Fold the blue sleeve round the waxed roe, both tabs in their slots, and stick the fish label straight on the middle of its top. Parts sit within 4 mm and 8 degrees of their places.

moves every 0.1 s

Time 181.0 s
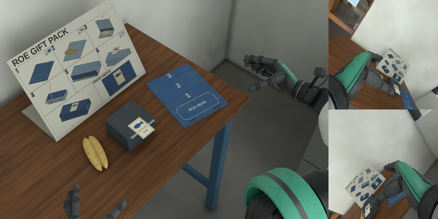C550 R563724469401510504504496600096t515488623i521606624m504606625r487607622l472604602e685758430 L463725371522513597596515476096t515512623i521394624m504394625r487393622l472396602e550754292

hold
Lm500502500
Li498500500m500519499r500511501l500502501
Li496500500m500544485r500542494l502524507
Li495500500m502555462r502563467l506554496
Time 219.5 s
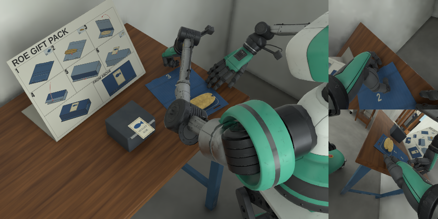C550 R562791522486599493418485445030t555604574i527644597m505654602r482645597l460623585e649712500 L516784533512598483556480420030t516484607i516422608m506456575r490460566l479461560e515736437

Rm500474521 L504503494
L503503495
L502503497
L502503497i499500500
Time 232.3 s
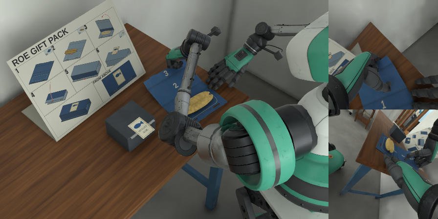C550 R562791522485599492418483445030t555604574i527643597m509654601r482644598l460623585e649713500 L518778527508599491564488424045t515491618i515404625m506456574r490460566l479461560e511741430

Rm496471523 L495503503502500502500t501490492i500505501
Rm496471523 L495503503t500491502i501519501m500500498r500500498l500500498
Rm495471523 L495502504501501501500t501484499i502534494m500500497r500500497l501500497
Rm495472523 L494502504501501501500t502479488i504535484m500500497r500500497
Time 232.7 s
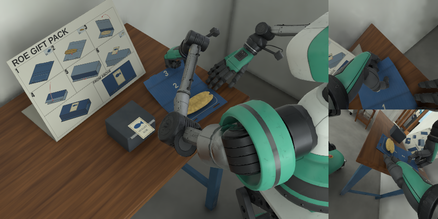C550 R562791522485599492419483444030t555604574i527643597m507654601r482644598l460623585e649713500 L516778528506600493564491424017t516475613i516429624m506457572r490460564l479461558e511741430

Rm494472523 L496503503501501501500t502483485m500500497r500500497l501499497
L497504502502500501500t500513497i499487487m500500503r500500502l500500502
Rm494471523 L499504501503500502500t498518503i498481489m500500506r500500502l500500502
L499504500505500504500t498517503i497480489
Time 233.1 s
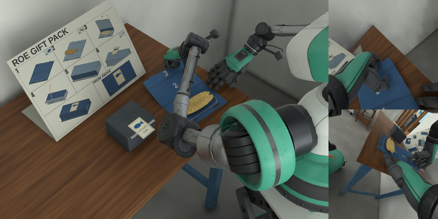C550 R563792522485599492419483444031t555604574i527643597m506655600r482644598l460623585e649713500 L516779528502600497564496423025t516480607i516422607m506457574r490460565l479460558e511742429

Rm494470523 L498504501509500507500t499507500i499490491m499499504r500500502l500500501
Rm495470523 L499506501512500510500i499495495r500500501
Rm495470523 L500508500513500511500i499503502m500499500
L501510499513500512500i500506506m500500498
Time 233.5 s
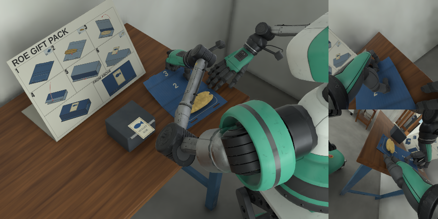C550 R562791521485599492419483444030t555604574i527643597m505654601r482644598l460623585e649713500 L515781528489598514563518424033t516484607i516416604m506456576r490460566l479461559e509746423

L502508498513500512500
Rm495471522 L503507497512500511500i500507503
L503505497510500508500i500507501
Rm494471522 L502504497506500505500i501508500e497503493
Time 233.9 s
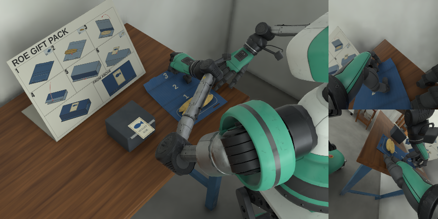C550 R562791522485599492419483444030t555604574i527643597m505654601r482644598l460623585e649713500 L516781528477593529559537429030t515482607i515418609m506456575r490460566l479461559e509750417

Li501508499
L501505499501500501500t501503500i502509498
Li501510497
Lt500503500
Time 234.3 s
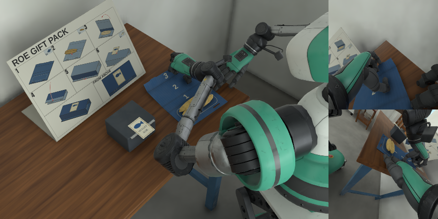C550 R562791521485599492419483444030t555604574i527643597m505654601r482644598l460623585e649713500 L516780528475591531559540430030t516483607i516419609m506456574r490460566l479461559e508750417

Rm494472522 L501506500t500504501i501510497
Li502510496
Li502510496
Lt500503500
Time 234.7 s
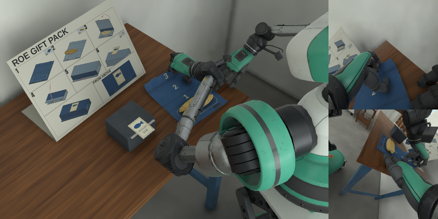C550 R562791521485599492419483444030t555604574i527643597m505654601r482644598l460623585e649713500 L515780528475592531559540430030t516484607i516421608m506456574r490460566l479461559e508749417

Li501510497
Lt500503500
Rm494473522 L502505500499500500500
L501502500498500500500
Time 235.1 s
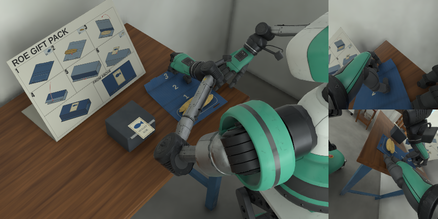C550 R563791522485599492419483443030t555604574i527643597m505654601r482644598l460623585e649713500 L515781528475592531559540430030t516484607i516422608m506456574r490460566l479461559e508749417

L500497501498500499500t500503499
L499492503497500497500
L498488503495499496500t500499499i501508497
L498485504493499494500
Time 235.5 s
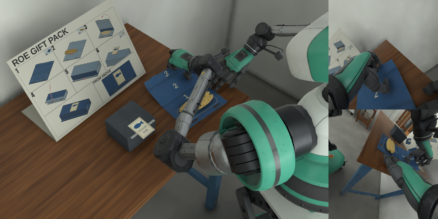C550 R563792522485599492419483444031t555604574i527643597m504655600r482644598l460623585e649713500 L515776528478594526561534428029t516485607i517427606m506456574r490460566l479461559e508748419

Rm494471523 L499485503491500492500t500499500i501504499
L499487503492500493500t500499500i500502500
L499491502494500495500i500499501
Li499497501
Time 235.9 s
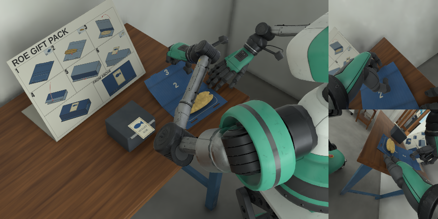C550 R563792522485599492419483444030t555604574i527643597m504655600r482644598l460623585e649713500 L515771528486598517563522426027t516484607i517429606m506456574r490460566l479461559e508745423

Li499494502
hold
Li500496501
Li500498500
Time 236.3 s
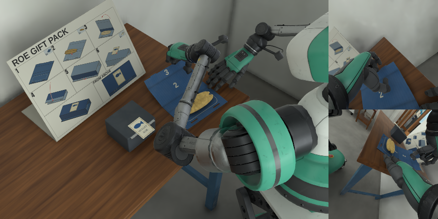C550 R563792522485599492419483443030t555604574i527643597m504655600r482644598l460623585e649713500 L515771528486598516563522426029t516484607i516423608m506456574r490460566l479461559e508745423

hold
Rm495471523 L498502502
hold
hold
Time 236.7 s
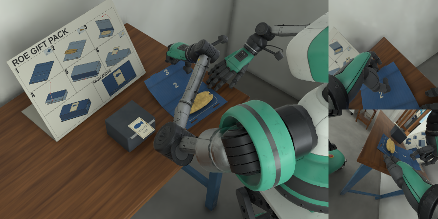C550 R563791522485599492419483443030t555604574i527643597m504655600r482644598l460623585e649713500 L515771529486598516563522426030t516484607i516422607m506456574r490460566l479461559e508745423

hold
Rm495470523 Lt505497502i499496502m500500501
Lt529483503i500479507m500499517r500501508l500501502
Lt547463496i503459505m498467547r498488538l499499519
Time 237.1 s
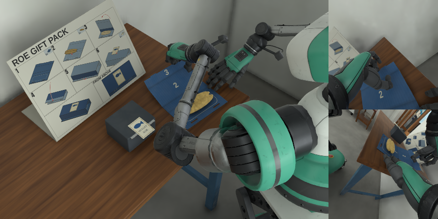C550 R563791521485599492419483443030t555604574i527643597m504654601r482644598l460623585e649713500 L515771529486598516563522426028t534475611i515408613m506457586r490461571l479461561e508745423

Lt547445481i509447491m498413541r494443553l492475542
Lt522437468m499396507r493400524l483431533
Rm495471522 Lt496447468i508480488m501424479r495410493l483423508
Lt485468480i504493493m501479488r499460485l487448488
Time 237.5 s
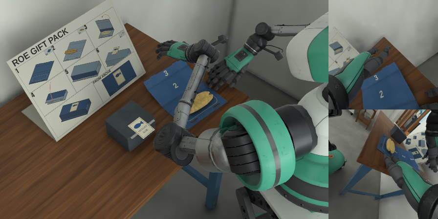C550 R562791521485599492419483444030t555604574i527643597m504654601r482644598l460623585e649713500 L515771529486598516563522426037t571411582i525362602m504355610r483370611l463401602e508745423

Rm495472522 Lt488487493i502498498m500499499r500491493l495482488
Lt494501505i502507507m500527517r500512509l497496496
Lt492511514i502517514m500580510r503558515l503524512
Lt484518517i502522516m501602470r506595486l514566505
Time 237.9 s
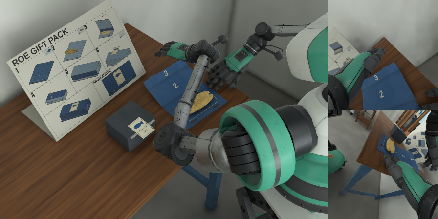C550 R562791521485599492419483444030t555604574i527643597m504654601r482644598l460623585e649713500 L515771529486598516563522426000t554405585i528372611m504411626r485401621l461397599e508745423

Lt478519514i501522513m501574443r506581450l518577472
Rm495473522 Lt481512506r503539441l512552454
Lt489504501i500506503l506514463
Lt496502500i500503502m500500493l503500487
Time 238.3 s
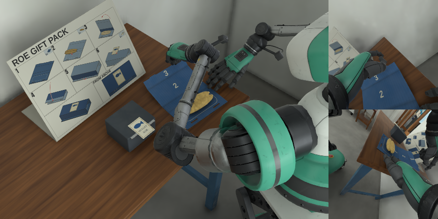C550 R563792522485599492419483444031t555604574i527643597m504655600r482644598l460623585e649713500 L515771529486598516563522426000t532419594i529389620m505461569r490463561l477463558e508745423

Rm496472523 Lt500503501m500499495r500499497l502499495
L498504499t501503501l501500498
L498509496501500501500
L499514492502500502500l500500498
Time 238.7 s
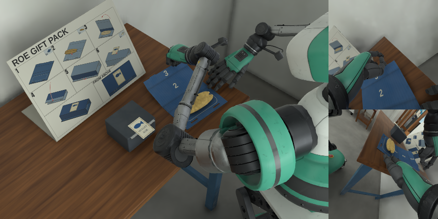C550 R563792522485599492419483444031t555604574i527643597m504655600r482644598l460623585e649713500 L515773528485597517563522426000t533422594i529390622m505460564r490462559l478463556e508746422

L500517488502500502500
L501515488502500502500
Rm496471523 L504511490
L506506492
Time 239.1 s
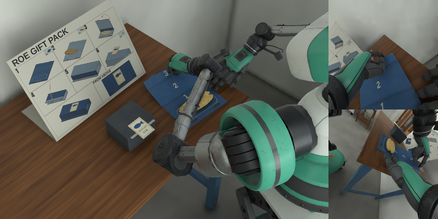C550 R563792522485599492419483444031t555604574i527643597m504655600r482644598l460623585e649713500 L516778522483596520563526427000t533422594i529390622m505460564r490462559l478463554e507749416

L506503492e497500494
L506502493
Rm496471523 L506502493
L507504492
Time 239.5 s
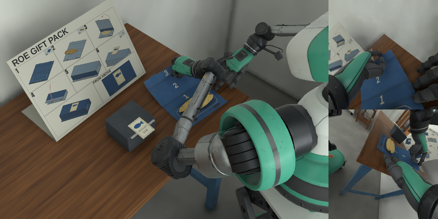C550 R562791522485599492419483444030t555604574i527643597m505654601r482644598l460623585e649713499 L518778519483596520563527427000t533422594i529383619m505460564r490462559l478463554e506749414

L508505492
Rm495471523 L508506492
L508507492498501499500i499513505
L508508492497501498500i499516507
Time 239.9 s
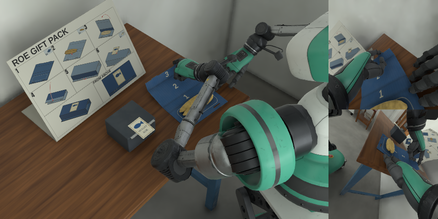C550 R562791522485599492419483444030t555604574i527643597m505654601r482644598l460623585e649713500 L521778516483596521563527427000t533422594i529378615m505460564r490462559l478463554e506750412

L508508492496501498500i499519508
L507507494497501498500i500519508
Li500519508
Rm495470523 Li500517506
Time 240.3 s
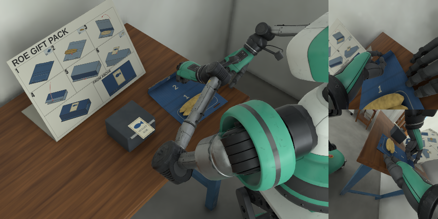C550 R563791522485599492419483444030t555604574i527643597m505654601r482644598l460623585e649713499 L523779514485597519563524426000t533422594i529388621m505460564r490462559l478463554e507751411

L501504500i500515505
hold
L501504500i500511503
hold
